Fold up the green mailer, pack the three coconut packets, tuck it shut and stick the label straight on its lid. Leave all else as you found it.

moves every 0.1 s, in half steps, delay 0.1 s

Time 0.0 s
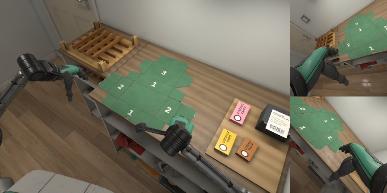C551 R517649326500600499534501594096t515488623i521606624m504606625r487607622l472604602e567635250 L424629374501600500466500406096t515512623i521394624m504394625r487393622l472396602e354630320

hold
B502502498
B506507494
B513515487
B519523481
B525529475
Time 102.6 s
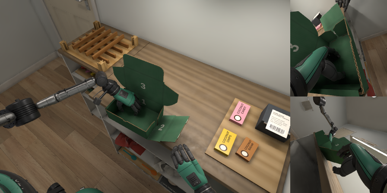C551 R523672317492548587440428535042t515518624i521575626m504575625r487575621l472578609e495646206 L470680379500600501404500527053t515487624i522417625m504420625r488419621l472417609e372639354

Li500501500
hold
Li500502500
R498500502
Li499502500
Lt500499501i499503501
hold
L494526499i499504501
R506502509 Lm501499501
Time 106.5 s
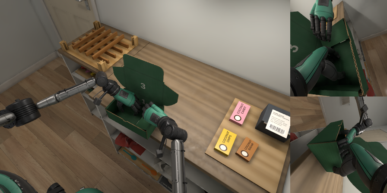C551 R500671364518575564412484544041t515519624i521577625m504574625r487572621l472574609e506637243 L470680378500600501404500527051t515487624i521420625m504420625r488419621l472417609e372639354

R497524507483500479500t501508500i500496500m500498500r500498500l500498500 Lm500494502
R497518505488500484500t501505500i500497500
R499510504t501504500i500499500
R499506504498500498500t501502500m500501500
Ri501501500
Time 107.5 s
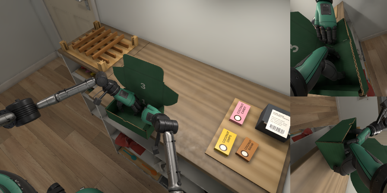C551 R501676364532578553411506545033t514523624i521573625m504570624r487570621l472572609e508634247 L470680378500600501404500527051t515487624i521421625m504420625r488419621l472417609e372639354

R503500505t503519495i500491498m500496499r500497500l500497500
R503500505t503520495m500496500r500497500l500497500 Li500504500
R503498505500498502500t502519495i500493499m500497500
R503498505500496502500t502519494i500491498m500497499r500498500l500498500
R505498505t502520493i499489497m500497499r500498500l500498500
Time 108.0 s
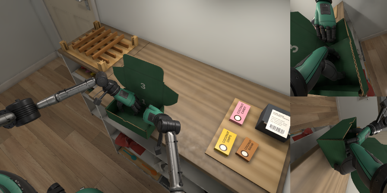C551 R502676364531578554410506544021t515530623i521568624m504564624r487565621l472567609e508634247 L470680378500600501404500527051t515487624i521421625m504420625r488419621l472417609e372639354

R507496505501498504500t502521493i499487497m500496499r500498500l500498500
R509496502503500505500t501521493i499486496 Li500504501m500495502
R509494502504500507500t501522493i500485496m500495499r500499500l500498500
R510494500504500507500t501522492i500483495m501494498r500498500l500498500
R510492500504500507500t501523491i499482495m501492498l500498500 Li501504500
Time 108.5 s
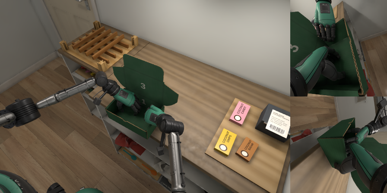C551 R503676363528579555410502543018t516533623i521568625m504563624r487563621l472565609e508634246 L470680378500600501404500527052t515487624i521420626m504419625r488419621l472417609e372639354

R510492500503500505500t500523491i499480494m501491497r500498500
R510492498503500503500t500524490m500490496l500499500 Li500504500
Rt500525489i499478493m500489495r500499500l500499500
R510494500502502502500m500488495 Lm499496501
Rt500526488i499478492m500488495r500498500l500498500
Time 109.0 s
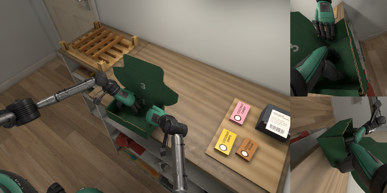C551 R504675363524579556409497542014t517536623i522567625m504563624r487561621l472563609e508635245 L470680378500600501404500527052t515487624i521420626m504419625r488419621l472417609e372639354

Rt501526488i499480493m500488496
Rt501525488m500489496r500498500l500498500 Lm499496501
R501490504t501525488i499483494m501489496r500498500l500498500
R501490504503500505500t501527487i499482493m501488495r500497500l500498500 Li500503499
R500488502504500507500t501528485i498481492m501487494r501495498l500498500
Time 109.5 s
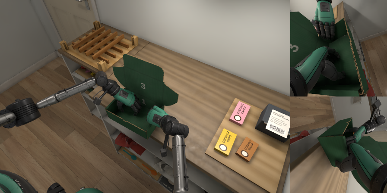C551 R505675363524579557410497543003t516541622i522560624m504559624r487559622l473560609e508635245 L470680378500600501404500527052t515487624i521420626m504419625r488419621l472417609e372639354

R500490502503500505500t501531484i498480492m501486494r501494498l500497500 Lm499496501
R500492502503500503500t502532482i498479491m501485493
Li500503501
R502494500t502535480r501494498l501497499
Lm500496502
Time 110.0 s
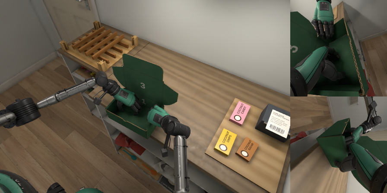C551 R505674363521579558410492542003t516540623i519558624m506557624r488557622l472558610e507636245 L470680378500600501404500527052t515487624i521420625m504419625r488419621l472417609e372639354

hold
R502494502 L492522500
R503498503499500496500 L492514500i500503501
R503500505496500493500 L494504499
R503504505496500493500 L496496499m500498502
R500506498496500493500 L495488495m500500501
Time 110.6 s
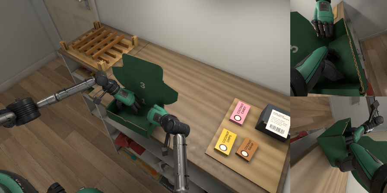C551 R505674364523579558409495542003t516540623i518558624m506557624r488557622l473557609e507635246 L469679379499600501404499527054t515487624i521420626m503417626r488419621l472417609e372639354

R491508486497502495500t501535480i502479490m499485492r500494497 L496484491i500499499m500502500e495490507
R484506473497506497500t500533482i502480491m499486493r500496498l500499500e510492471 L495482485i500497499m500503499
R480502464500508500500t498526487i503483493m500489494r500498499 L490486474500498500500m500503499
R481498461500510500500t498523489i503484494m502490495r500499500 L487492468
R482500467500508500500t497526488i501484493 L490496472
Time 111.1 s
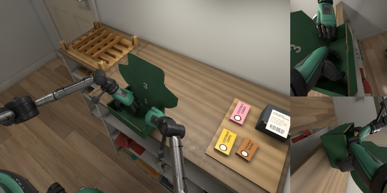C551 R503675360528579555411500545002t516540623i519558625m503556624r488554620l473555609e509633241 L468676375497600501404497527052t515487624i521420625m504418626r488419621l472417609e369638355

R489500478500504500500 L492496483
Rm500489494 L496500493
R498500498t498530484i499483492m500488493r500497499
R498500500i499484493
Rt497525488i499487494m501490494r500498499 L500498500
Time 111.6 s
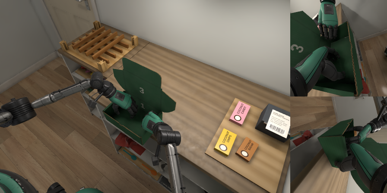C551 R501675355530579554413500549003t516539623i521558624m504556624r488555621l473555609e510633236 L466675371497600501404497526052t515487624i521420625m504419626r488419621l472417609e367639355

Ri499487495
hold
R500498498 L500498498
R499498496t496524489i500486494m500489494 L500496498
hold
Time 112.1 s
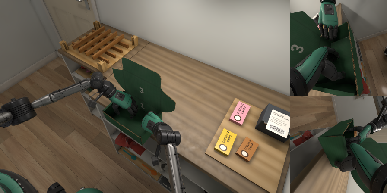C551 R501675355530579554413500548003t516539623i520558625m505557624r487555621l473555609e510633236 L466675371497600501404497526052t515487624i521420625m504419626r488419621l472417609e367639355

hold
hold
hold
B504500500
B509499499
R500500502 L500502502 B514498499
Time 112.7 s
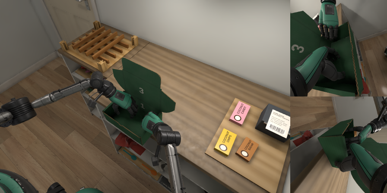C551 R501674354530579554413500549003t515539623i520558624m504556624r487555621l473555609e510633236 L466675371497600501404497526052t515487624i521420625m504419626r488419621l472417609e367639355

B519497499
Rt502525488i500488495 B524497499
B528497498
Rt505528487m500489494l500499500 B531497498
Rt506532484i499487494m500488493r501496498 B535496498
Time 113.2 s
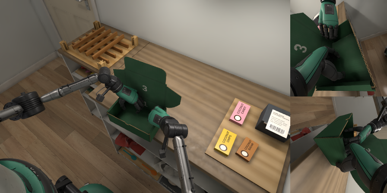C551 R509674362530579554413500549004t510538623i522557624m504556624r487556621l473556609e518633243 L474675379497600501404497527052t515487624i521420625m504419626r488419621l472417609e375639363

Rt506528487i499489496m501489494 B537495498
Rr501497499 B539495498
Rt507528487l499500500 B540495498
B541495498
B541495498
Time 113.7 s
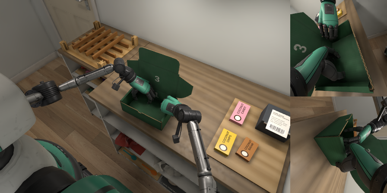C551 R523674376531579554413500549004t511538623i522557624m505556624r488556621l473556609e531633257 L489675393497600501404497528052t515487624i521420625m504419626r488419621l472417609e389639378

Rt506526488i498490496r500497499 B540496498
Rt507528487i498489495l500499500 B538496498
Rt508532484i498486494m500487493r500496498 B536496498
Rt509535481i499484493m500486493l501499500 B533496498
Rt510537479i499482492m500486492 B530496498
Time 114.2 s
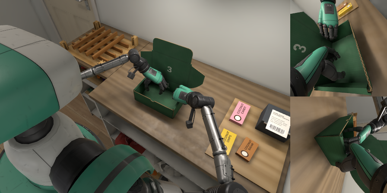C551 R538674391531579553413500550004t511538623i521557624m505556624r488556621l472556609e546633271 L504675408497600501404497528052t515487624i521420625m504419626r488419621l472417609e404639394

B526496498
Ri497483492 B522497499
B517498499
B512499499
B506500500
